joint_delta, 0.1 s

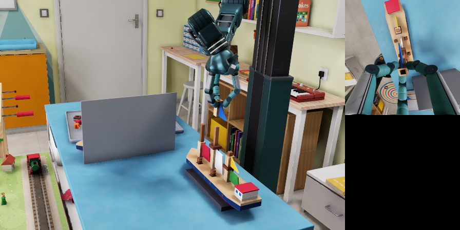R joints -59 61 57 44 -110 110, 311 523 287, 0 1 -100, 85 -53 -1, 19, tips 0 -18 152, 15 9 152, -15 9 152. Torso joints 722. Base. Camera 690 1545 624, -21 -92 -34, -98 21 3

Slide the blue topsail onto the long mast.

R500497501498505501485t500511495i488493494m512493494 B500500500
